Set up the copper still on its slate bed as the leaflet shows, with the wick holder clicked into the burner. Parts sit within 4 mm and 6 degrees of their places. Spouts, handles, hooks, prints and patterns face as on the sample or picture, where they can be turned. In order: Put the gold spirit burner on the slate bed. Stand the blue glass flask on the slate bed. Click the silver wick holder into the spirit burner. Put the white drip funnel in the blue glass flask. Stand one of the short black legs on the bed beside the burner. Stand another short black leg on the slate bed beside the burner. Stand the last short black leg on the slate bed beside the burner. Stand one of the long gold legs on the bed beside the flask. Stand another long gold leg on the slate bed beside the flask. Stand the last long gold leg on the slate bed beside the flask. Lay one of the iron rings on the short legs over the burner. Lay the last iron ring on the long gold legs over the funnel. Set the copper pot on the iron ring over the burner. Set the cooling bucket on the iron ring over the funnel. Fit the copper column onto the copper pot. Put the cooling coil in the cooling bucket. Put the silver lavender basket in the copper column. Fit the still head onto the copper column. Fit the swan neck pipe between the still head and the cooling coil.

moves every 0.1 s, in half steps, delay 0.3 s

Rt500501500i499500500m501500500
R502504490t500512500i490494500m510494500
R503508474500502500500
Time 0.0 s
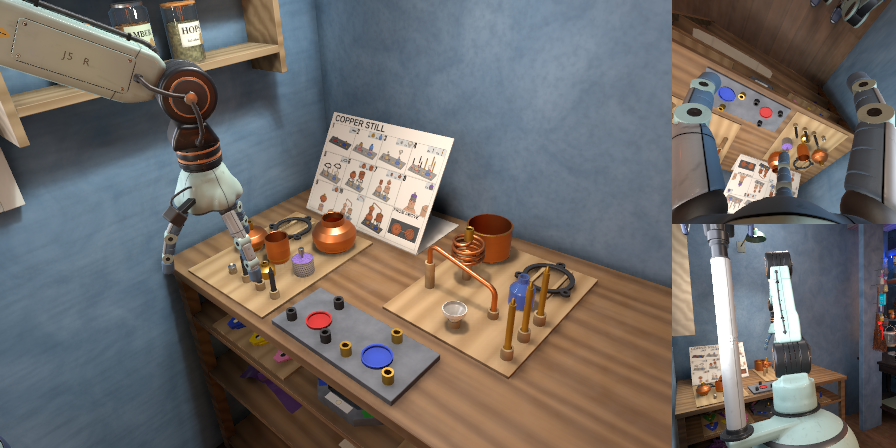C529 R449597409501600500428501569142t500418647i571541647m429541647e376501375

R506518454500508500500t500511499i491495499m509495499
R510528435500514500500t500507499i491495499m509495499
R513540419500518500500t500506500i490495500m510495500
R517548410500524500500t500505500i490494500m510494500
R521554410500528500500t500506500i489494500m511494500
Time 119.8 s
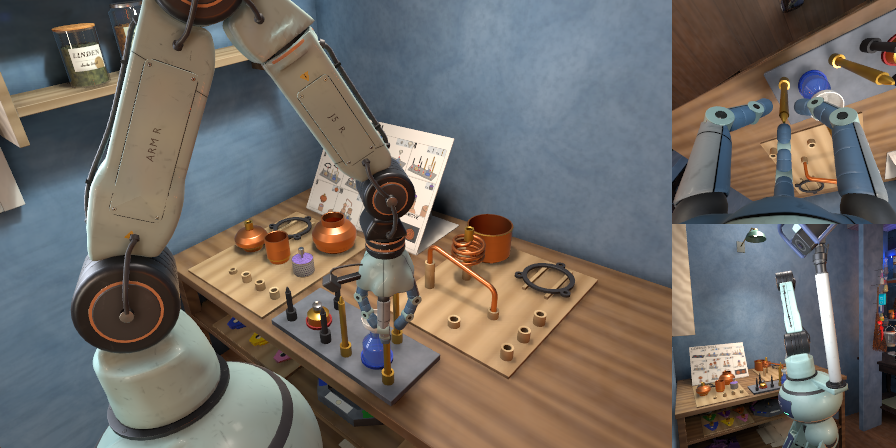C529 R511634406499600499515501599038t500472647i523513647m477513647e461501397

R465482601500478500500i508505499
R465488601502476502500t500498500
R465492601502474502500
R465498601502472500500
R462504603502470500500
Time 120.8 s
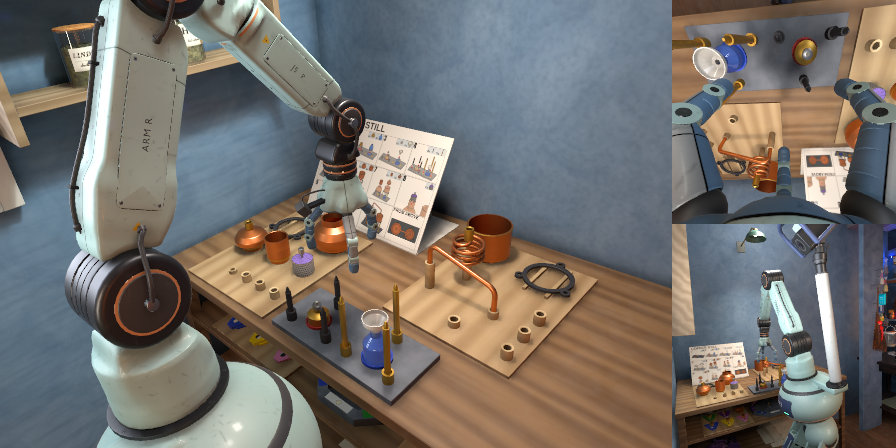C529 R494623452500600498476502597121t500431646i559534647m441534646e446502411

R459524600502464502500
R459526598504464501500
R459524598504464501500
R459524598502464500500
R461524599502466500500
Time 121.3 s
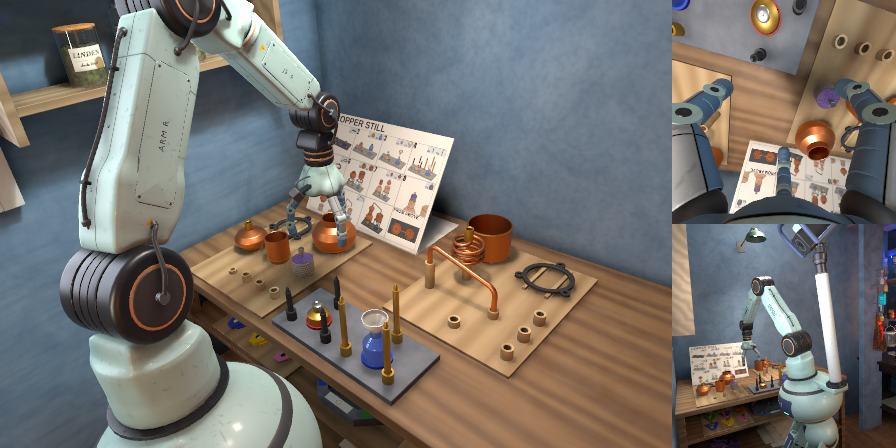C529 R483627479500600498446502584121t500431646i559534647m441534646e445510425

R461522601502466500500
R461520599502466500500
R461520601502466500500
R461518601502470500500
R463516599502472500500
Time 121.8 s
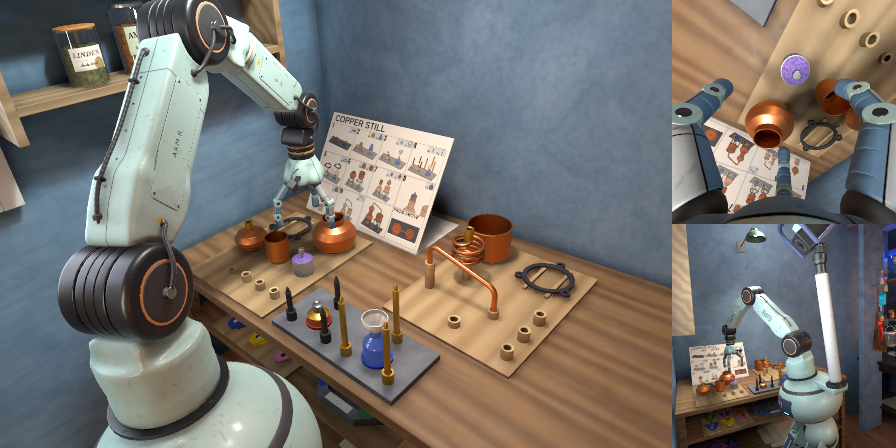C529 R472633506500600499422501562121t500431646i559534647m441534646e443522441

R466522597502472500500
R466532597502474500500
R470548586502478500500
R475562571502482500500
R483566548502486502500
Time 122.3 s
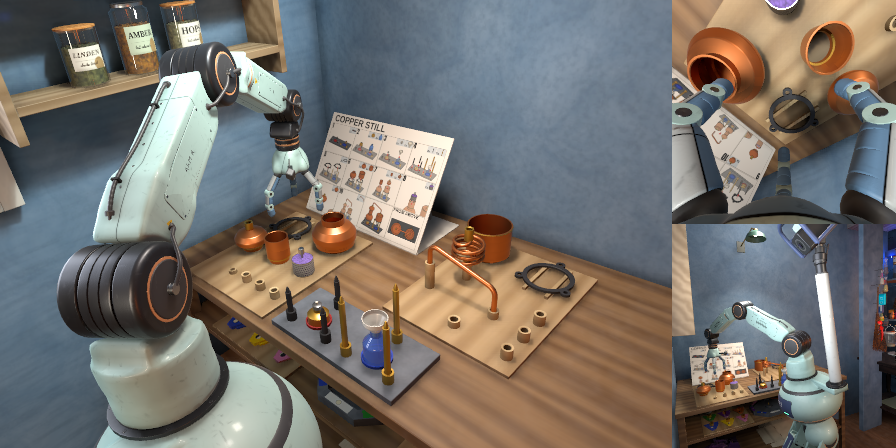C529 R462638533501600499407501537121t500431646i559534647m441534646e441543456

R491562525504492501500
R498546512504496501500
R499532504
R500516502
R500506500500500500500
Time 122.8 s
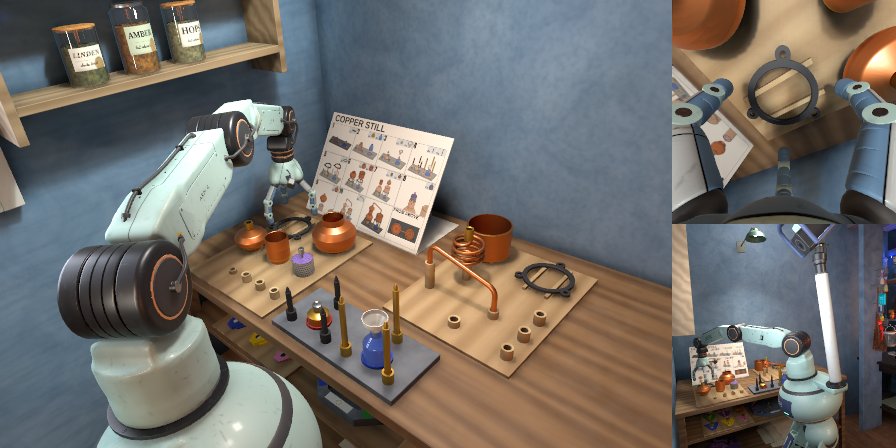C529 R456653549500600499403501522121t500431646i559534647m441534646e441573466

hold
hold
hold
R500502500
R500506498
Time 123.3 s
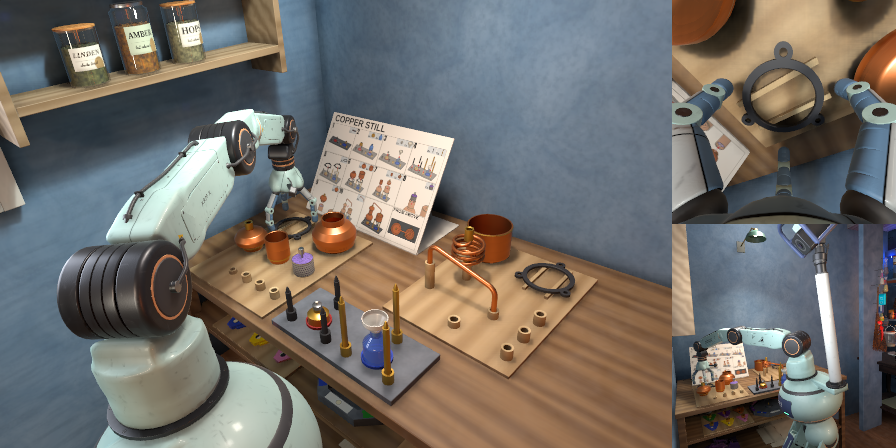C529 R455658549500600500402500522121t500431646i559534647m441534646e441577466

R501508496
R502508498
R502510498
R500512498
R500510498
R500510498
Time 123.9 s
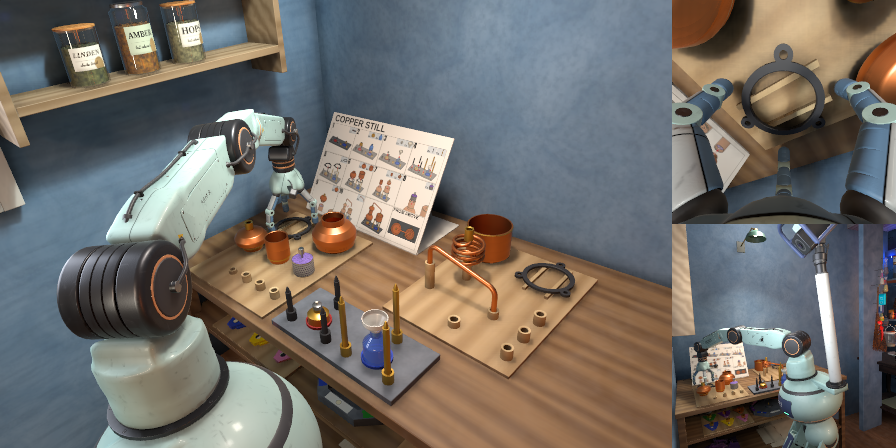C529 R456659549500600500402500522121t500431646i559534647m441534646e441576466

R500510500
R500510500
R500510500
R500510500
R500508500
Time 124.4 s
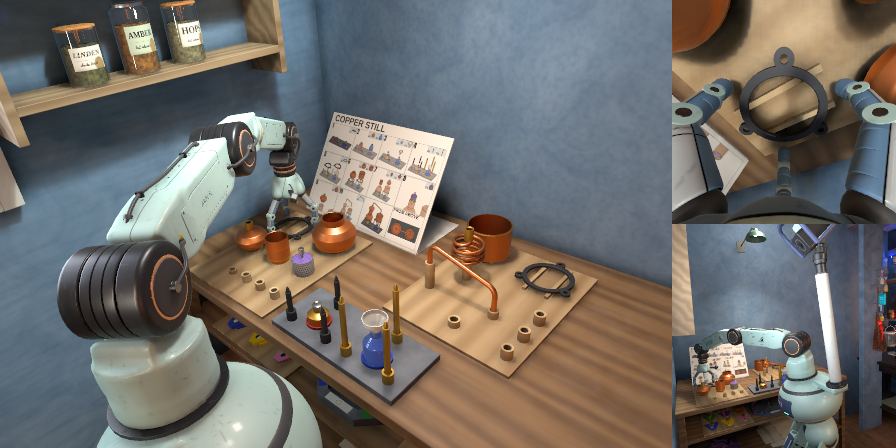C529 R456662549500600500402500522121t500431646i559534647m441534646e441577466

hold
hold
hold
Rt500508500i496498500m505497500
hold
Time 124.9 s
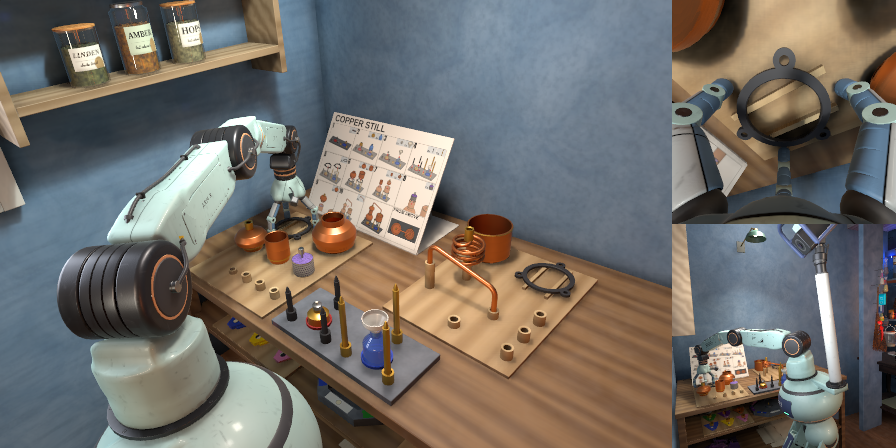C529 R456664549500600500402500522121t500431646i559534647m441534646e441579466

Rt500506500i496498500m505497500
Ri496497500m505497500
Ri496497500m505497500
Ri496497500m505497500
Rt500502500i495498500m505497500
Rt500503500i499500500m501500500
Rt500504500
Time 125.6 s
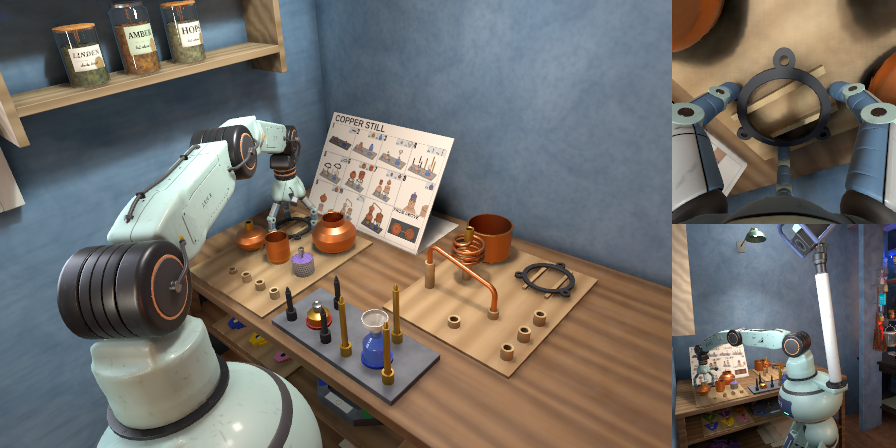C529 R456664549500600500402500522106t500438646i553530647m448530646e441579466

Rt500502501i495497501m506497501
Rt500506500i488493500m512493500
Rt500511500i482490499m518489499
hold
Ri483491500m517491499
hold
Rt500512500i484491500
Rm516492499
R500490500
R500474500
R501448496
R500424488
R502414470
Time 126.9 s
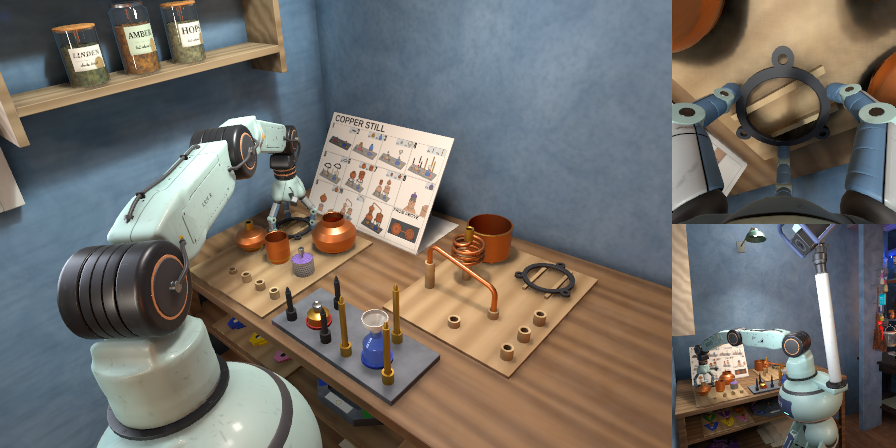C529 R456663549500600500402500522101t500440647i551529647m450528646e441578466

R503418442
R503436417500502500500
R505462399
R506482391
R509492386
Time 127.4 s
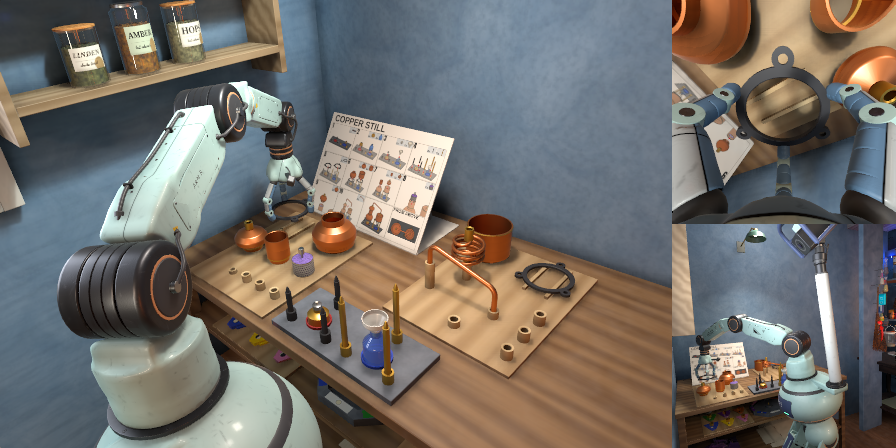C529 R456645542500600500402500522101t500440647i551529647m450528646e440555461

R515494387
R520492392498502500500
R530488394
R538484395
R540486396
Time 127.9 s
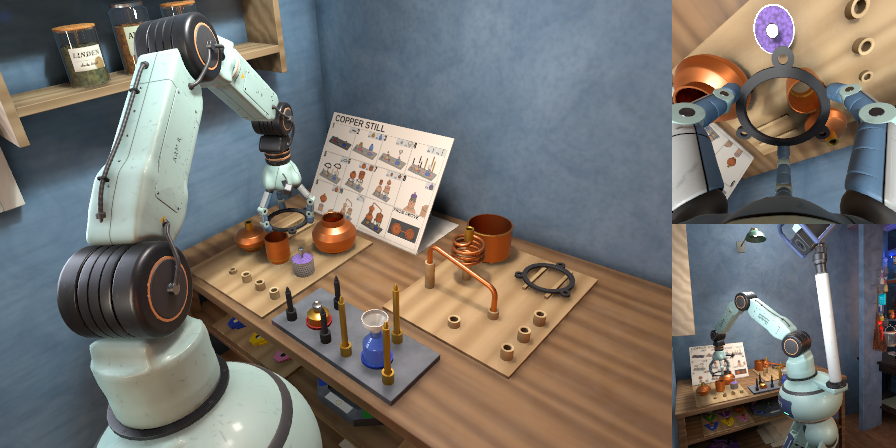C529 R458640513500600501402500522101t500440647i551529647m450528646e438527445

R538492393496502499500
R534496394
R532500396
R530502396
R527504399
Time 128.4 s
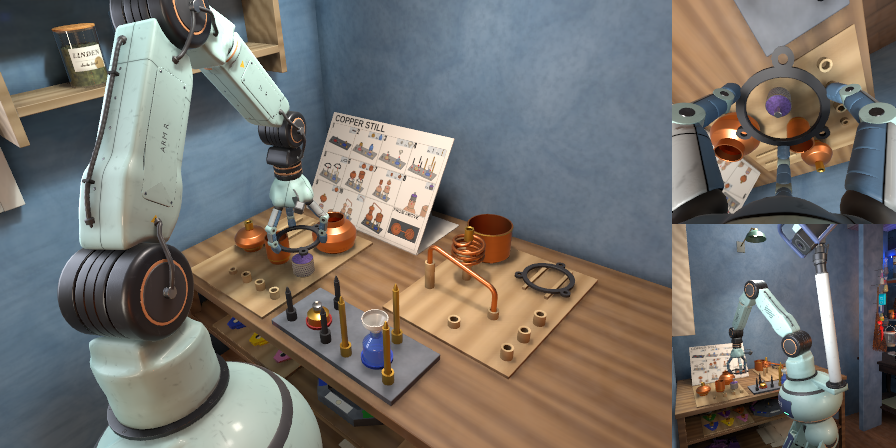C529 R468637485500600501403500524101t500440647i551529647m450528646e440512430

R524508407498502500500
R521510422
R515512444
R508514467
R505512483
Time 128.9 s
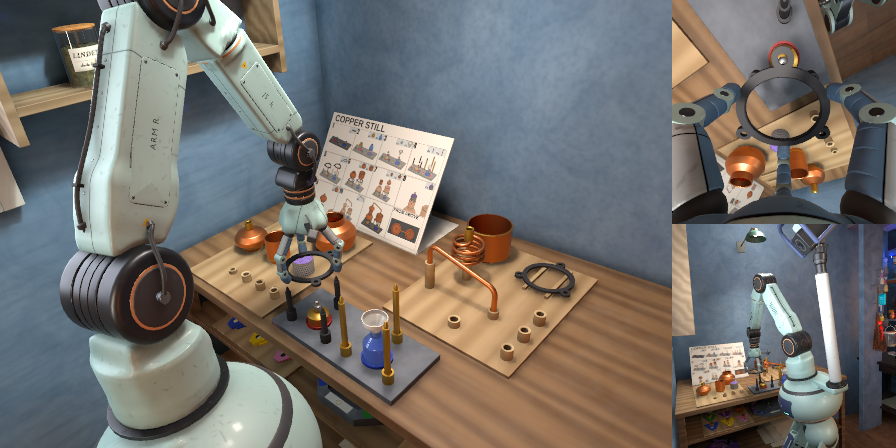C529 R476638457500600500403500524101t500440647i551529647m450528646e442505419

R501506492
hold
hold
hold
hold
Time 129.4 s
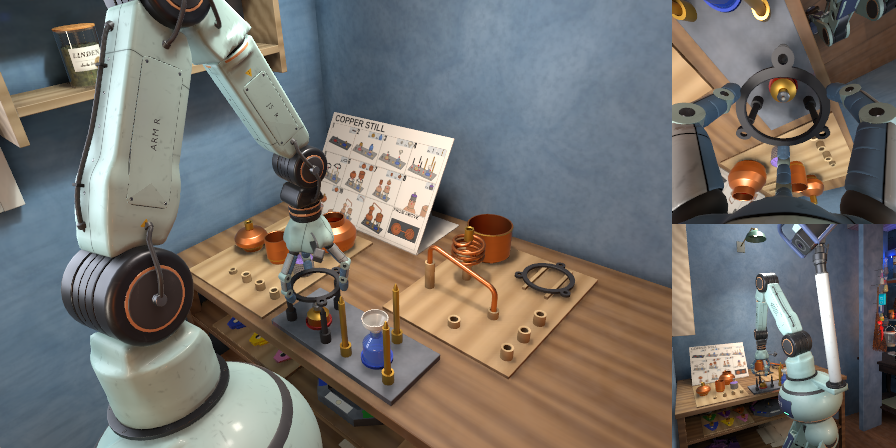C529 R478641448500600500403500525101t500440647i551529647m450528646e445505417

R500500502
R499504504
R499508504
R499508504498500500500
R497508504
R498508502
R500510500
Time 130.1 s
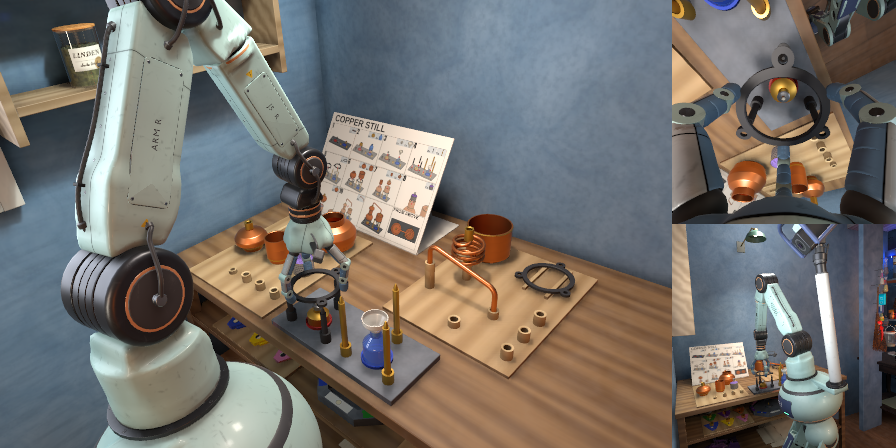C529 R478642449501600499403501525101t500440647i551529647m450528646e445505418

R500508500
R500508500
R500508500
R500510500
R500510500
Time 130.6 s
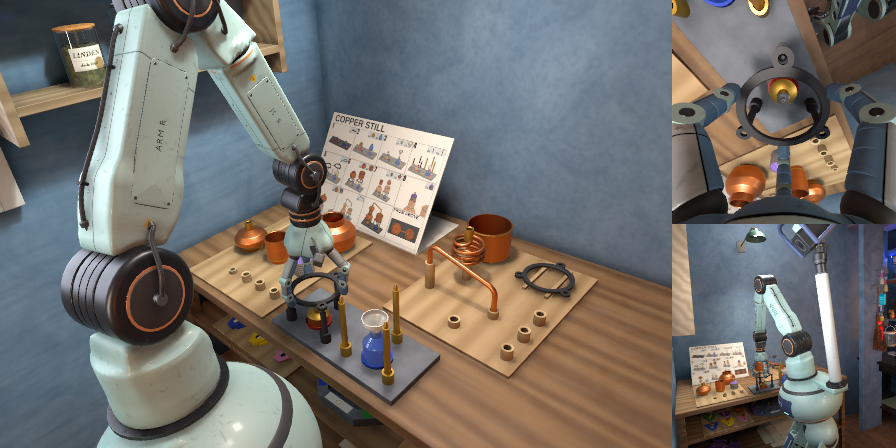C529 R478645449501600499403501524101t500440647i551529647m450528646e446507420

R500506498
hold
R500500500
hold
hold
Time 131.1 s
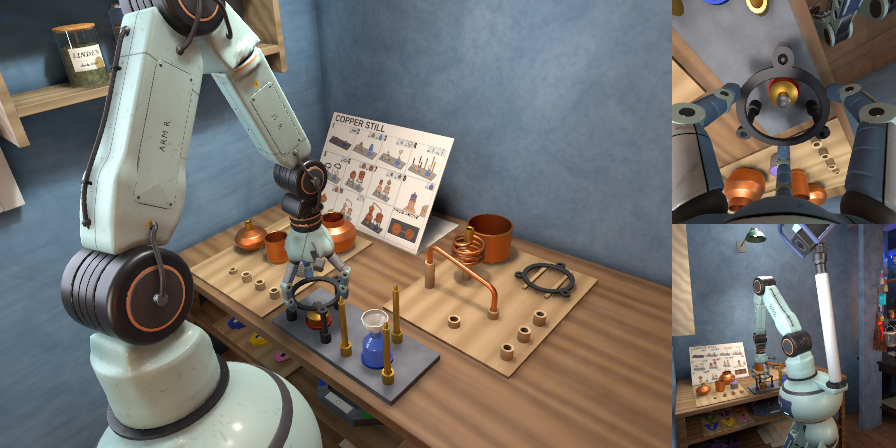C529 R478647449501600499403501525101t500440647i551529647m450528646e447508422

hold
Rt500506500i492495500m508496500
Rt500501500i500500501m500500501
Rt500498500i502501500m498501500
Rt500496500i503502500m497502500
Rt500491500i507505500m491505500
Rt500493500i507505500m492505500
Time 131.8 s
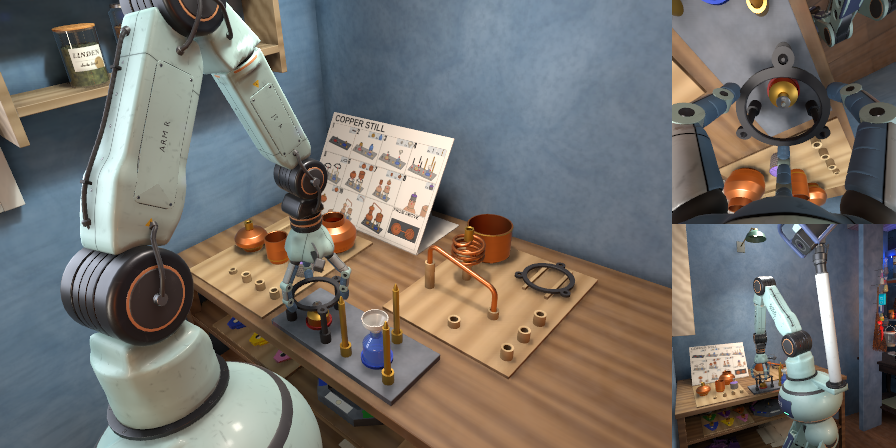C529 R478647449501600499403501525104t500439646i553530647m449529647e447508422

Rt500496500i504503500
Rm499501500
Rt500501500i499500500
hold
hold
hold
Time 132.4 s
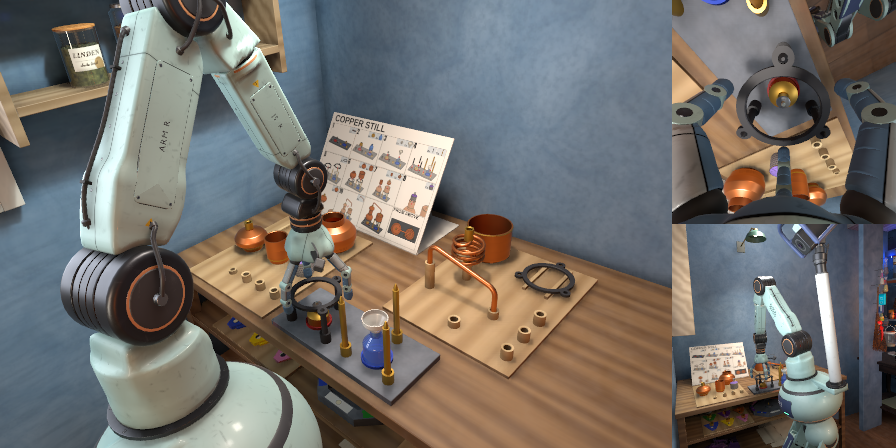C529 R478647449501600499403501525121t500431647i560534647m441534647e447508422

R500482500t500490500i508505500m491505500
R504464501
R527454509501498496500
R553452520499498494500
R578462531500498492500
R597476536498498489500
R601488537498498487500
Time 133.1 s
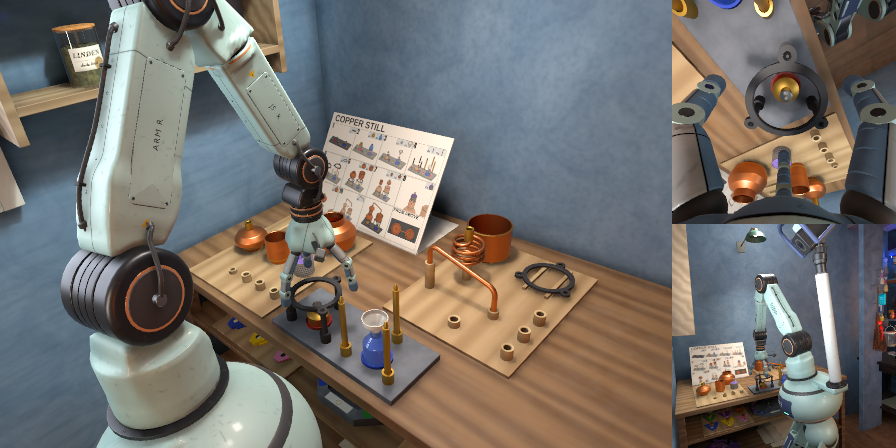C529 R480641450502600499403502524139t500422647i567539647m433539647e445505418

R603492538499496486500
R603494536499496484500
R603494536499496482500
R606494534499496482500
R606494532499496482500
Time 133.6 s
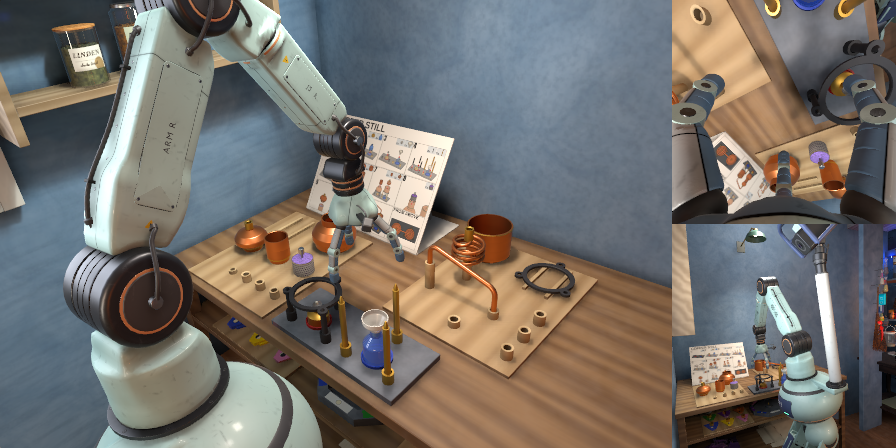C529 R505634459511599498403512522140t500422647i567539647m432539647e454509421

R606494530498496479500
R607494528498496479500
R605494524498496479500
R608494520498496479500
R609496516498496479500
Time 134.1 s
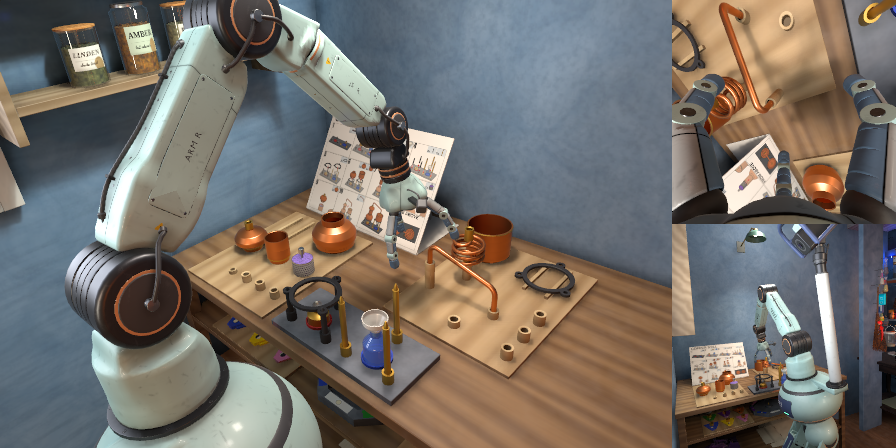C529 R534632468527596496405527518140t500422647i567539647m432539647e466518426

R608496512497496481500
R606496508497496481500
R609496504499496482500
R612498501499496482500
R610502498497496481500
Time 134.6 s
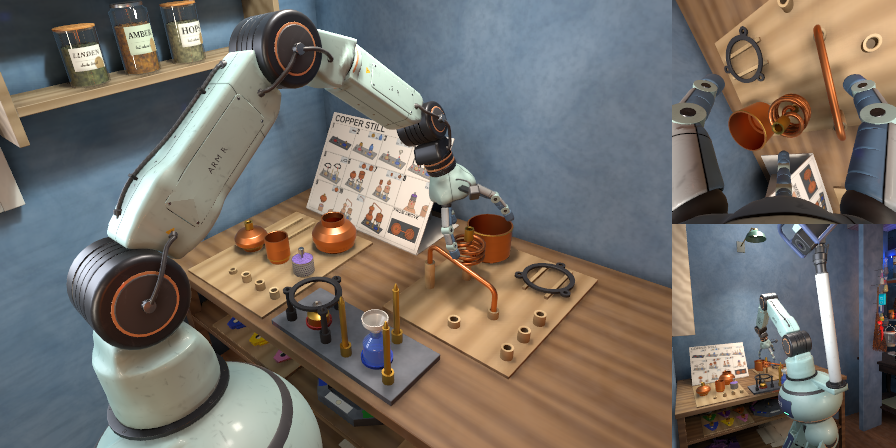C529 R564630473543590495411543514140t500422647i567539647m432539647e478530430

R606514499497496483500
R602528499499496484500
R592550499499496486500
R573566499498498487500
R547574501500498490500
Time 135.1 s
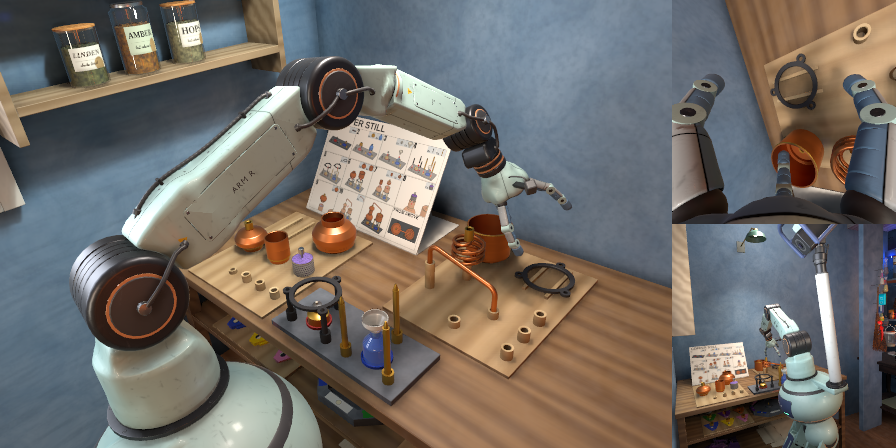C529 R593630473556583494418556510140t500422647i567539647m432539647e492547430

R524568502500498492500
R508550501
R502534502
R500518502
hold
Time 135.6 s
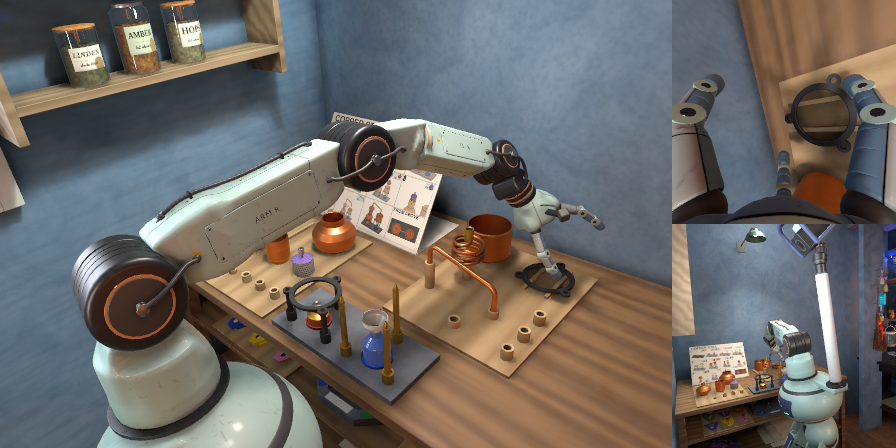C529 R611646472564577494424564508140t500422647i567539647m432539647e502571430

hold
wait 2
R500502500
R500506498
R500510498
R500510498
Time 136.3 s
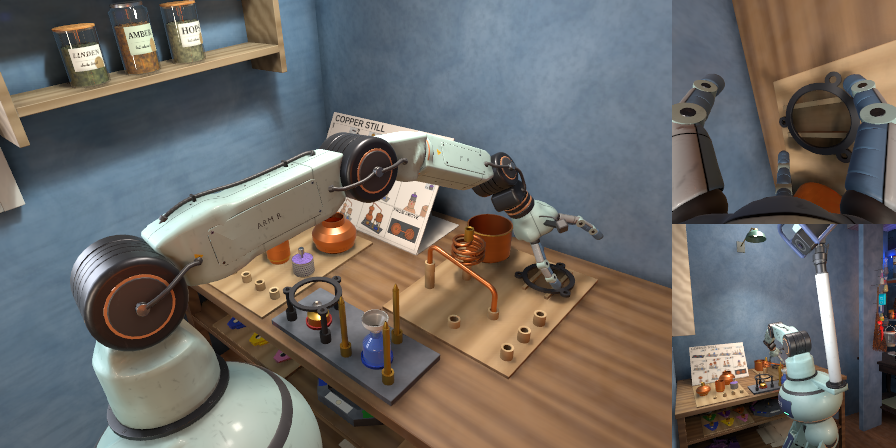C529 R611650472564576494424565507140t500422647i567539647m432539647e502574430

R498510498500500502500
R498510498
R500510500
R500510500
R500510500
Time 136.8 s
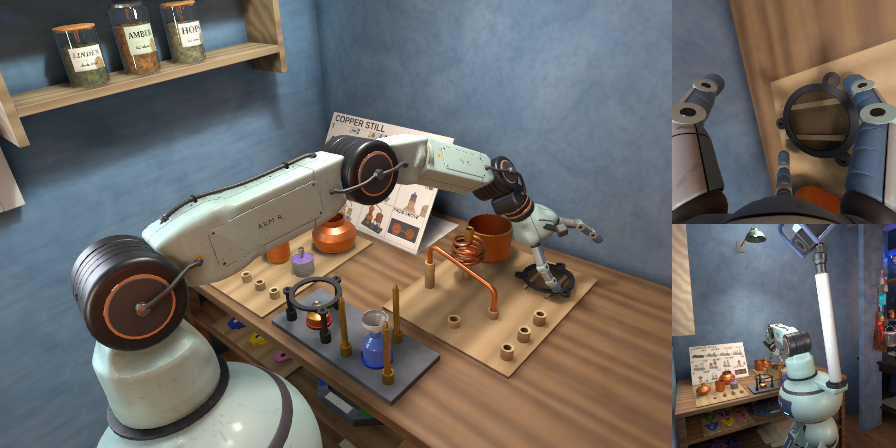C529 R611653472564577494424564507140t500422647i567539647m432539647e503576430

R500512500
R500512500
R500512500
R500510500
R500508500
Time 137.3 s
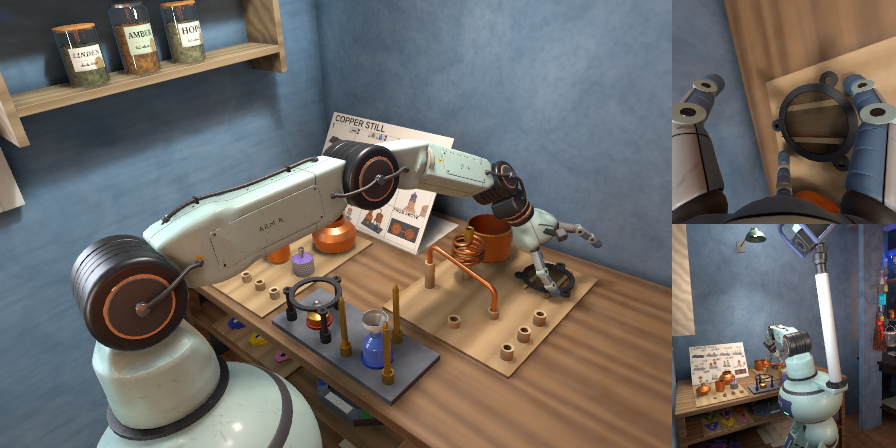C529 R611655472564577494424564507140t500422647i567539647m432539647e503578430

R500506500
R500504500
hold
hold
Ri501500500m512494501
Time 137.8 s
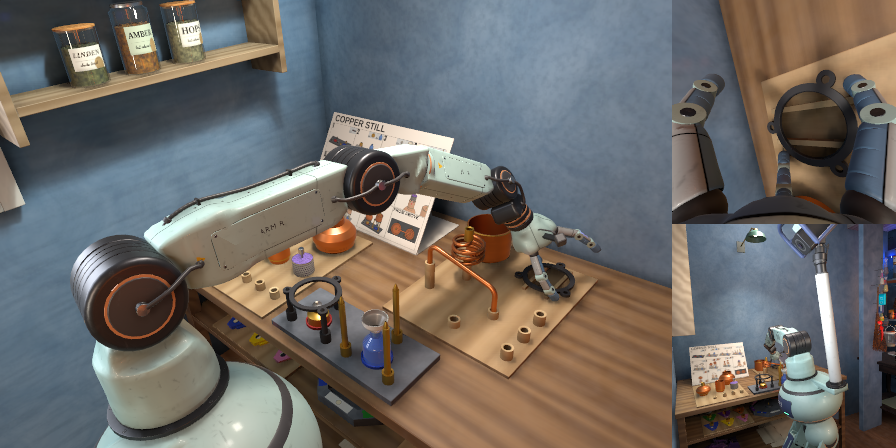C529 R611658472564577494424564507140t500422647i567539647m432539647e503580430

Ri489493501
Rm511494501
Ri490494501m511493499
Rm513493499
Rm513494500
Ri492498501m510498500
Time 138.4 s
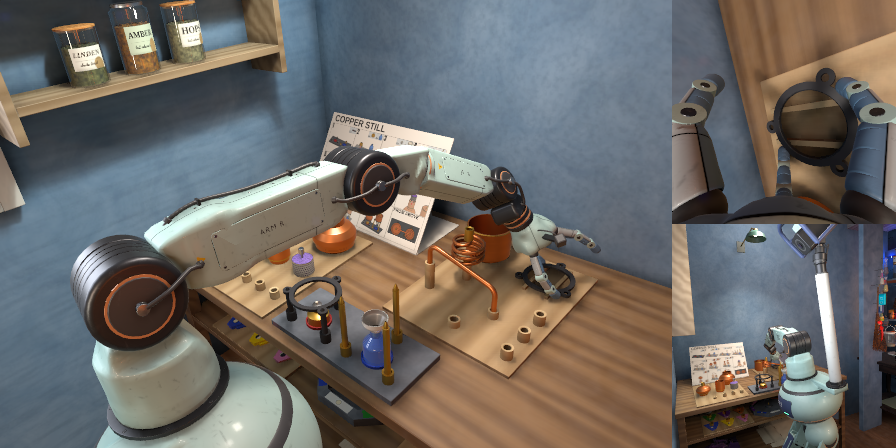C529 R611658472564577494424564507127t500422647i561534647m441533647e503580430

Ri490497502m508500501
Rm507500500
Ri490496502m507500500
hold
hold
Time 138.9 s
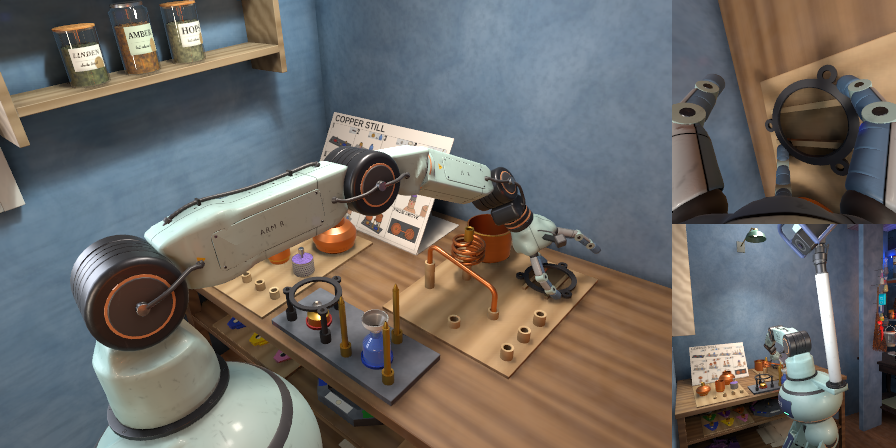C529 R611658472564577494424564507125t500422647i563534647m445530647e503580430

Rt500516500i500503500m502500501
hold
Rt500514500
Rt500497500i496499501m505498501
Rt500498501i490496502m510495501
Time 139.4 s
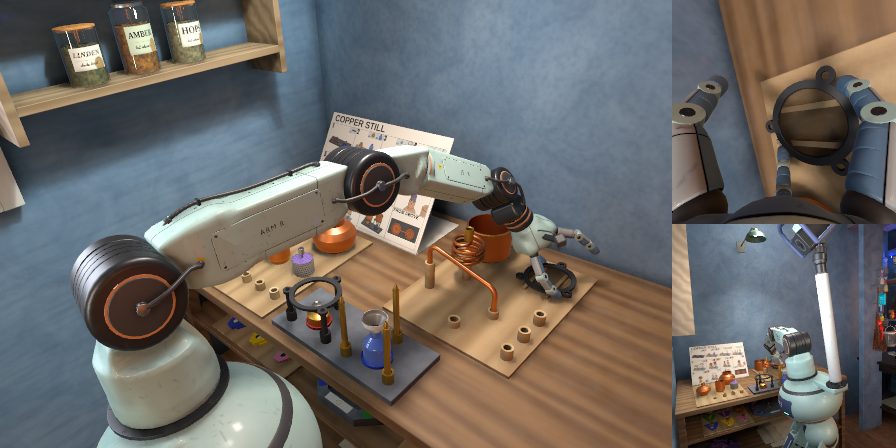C529 R611658472564577494424564507121t500430647i563534647m444532646e503580430

Rt500503501i484492502m516492500
Rt500508501i482491502m518491500
hold
hold
hold
hold
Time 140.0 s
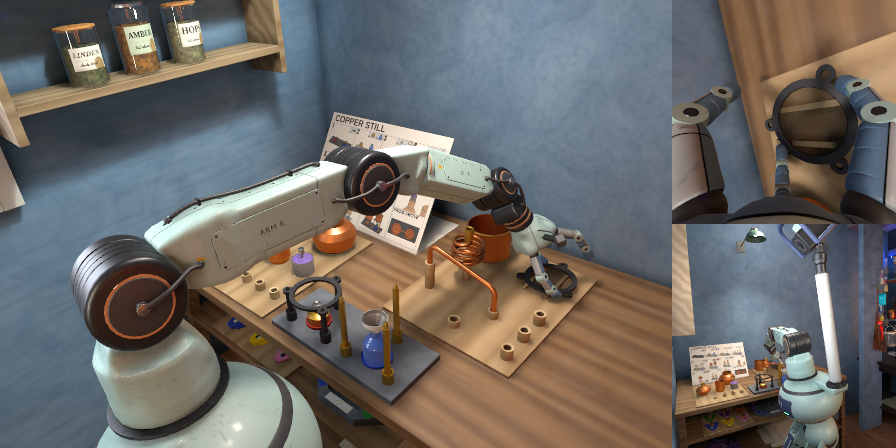C529 R611658472564577494424564507111t500440648i562532647m445527647e503580430

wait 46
R500496500
R500482500
R496464497500502500500
R482446488503508505500
R465434479508516510500
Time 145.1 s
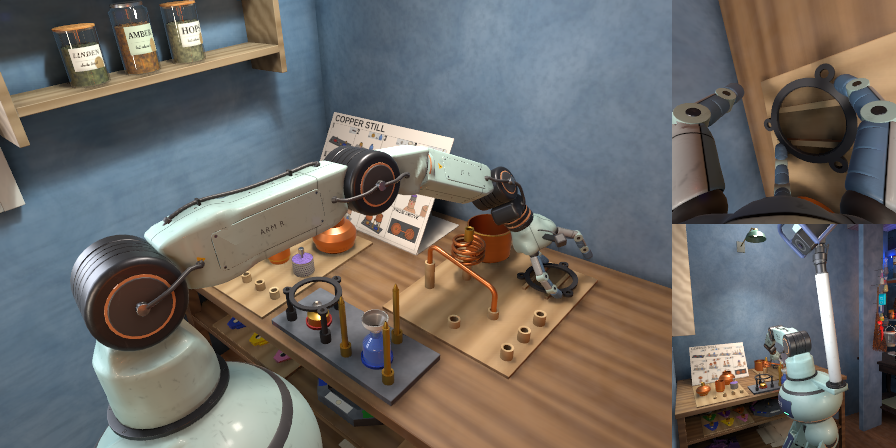C529 R611658472564577494424564507110t500442648i563531647m445526647e503580430

R449434470510524512500
R438444464512530514500
R436454464512534514500
R438462464510534514500
R440468464510534514500
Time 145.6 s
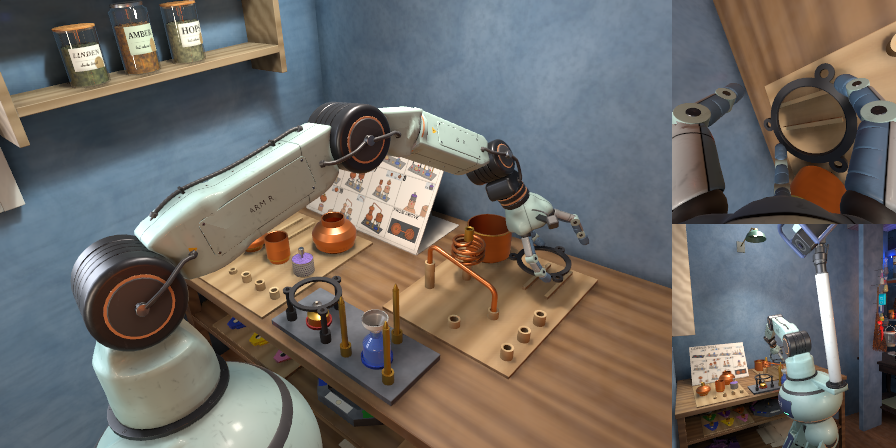C529 R602643467558581491422559521109t500442648i563531647m445526647e500562429

R443472467508534514500
R447476468508534514500
R447478468506536513500
R449478470504534513500
R450478472504534513500
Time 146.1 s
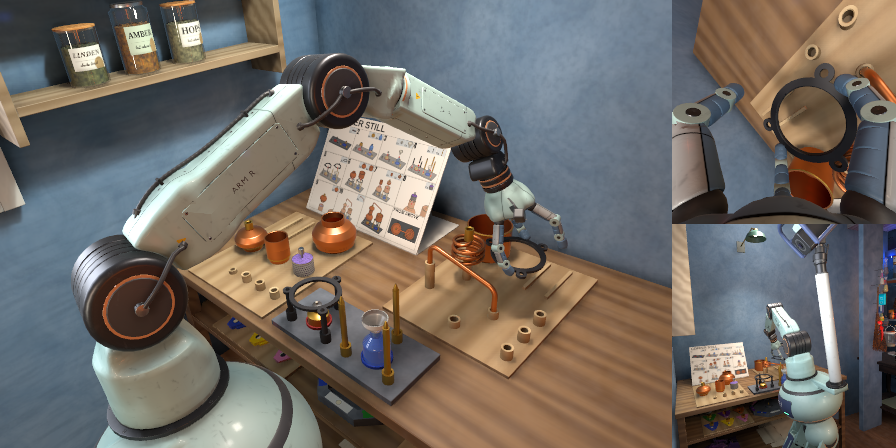C529 R586634457544588483427546550109t500442648i563531647m446526647e493543427

R451480470504536511500
R451480470502536511500
R452480473500536510500
R452482475498536510500
R452484475499536508500
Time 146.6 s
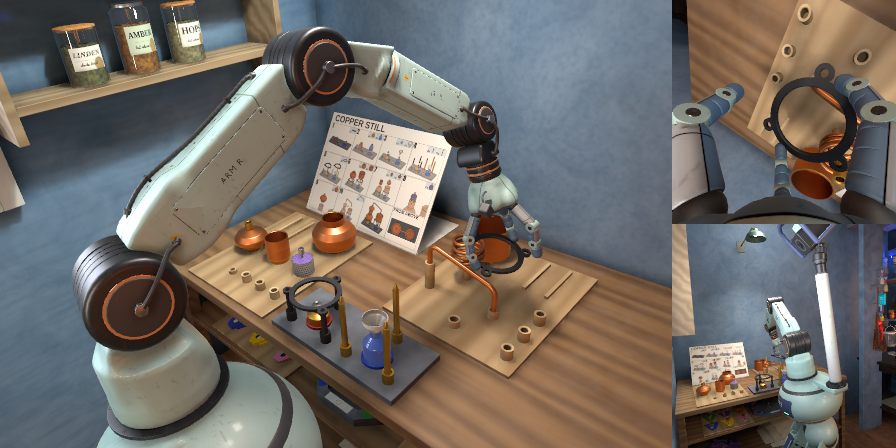C529 R572629449528593476443537573109t500442648i563531647m446526647e488534424

R452484475497534507500
R450488472497536507500
R450490474495536507500
R448490476493536507500
R446492476493534505500
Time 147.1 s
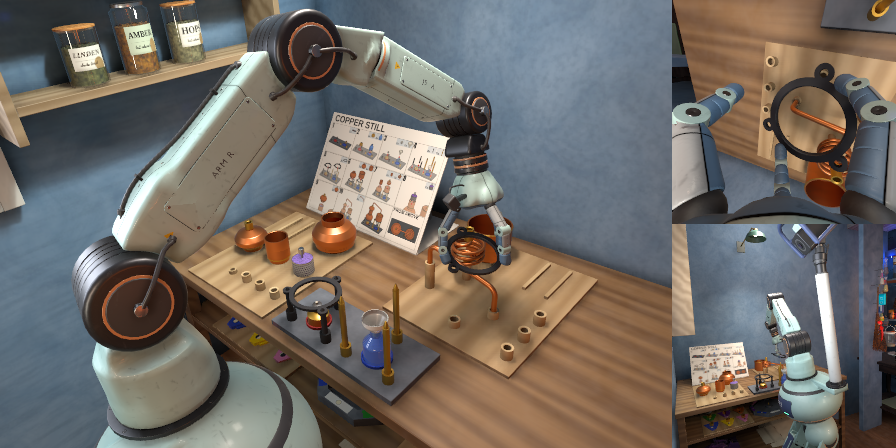C529 R558625441512594468468535588109t500442648i563531647m446526647e484528421

R446490476493534505500
R446488476491536504500
R444486475489536504500
R442486473487534504500
R440484472487532504500
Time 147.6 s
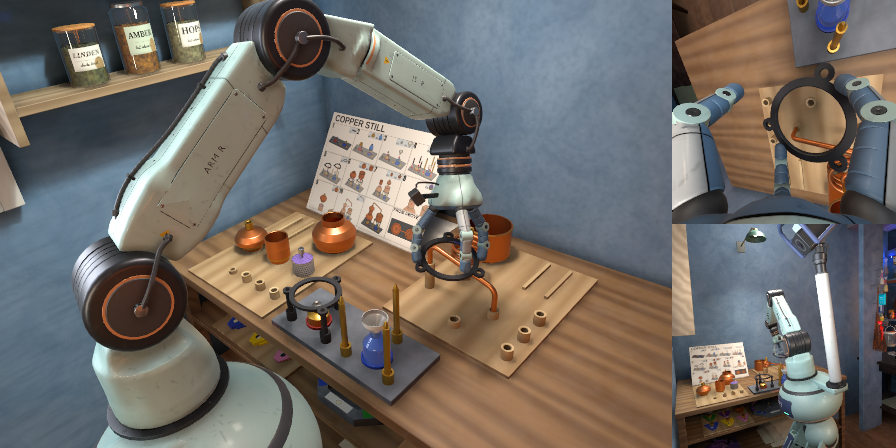C529 R543622434497592461496539592109t500442648i563531647m446526647e481524420

R438482472487534504500
R435484469485534503500
R429484466483532503500
R423488463484530501500
R425496466486528501500
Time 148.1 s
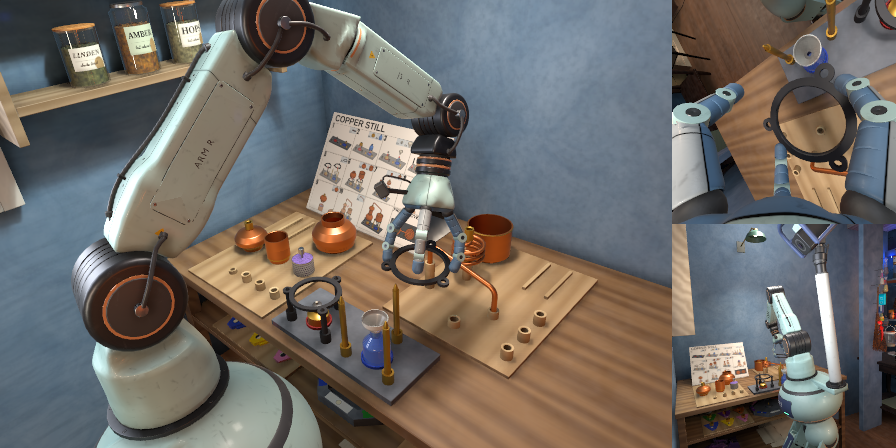C529 R527618426481587454524549584109t500442648i563531647m446526647e476519418

R435512469487522502500
R449524476490516500500
R472526489
R487524495
R496514499
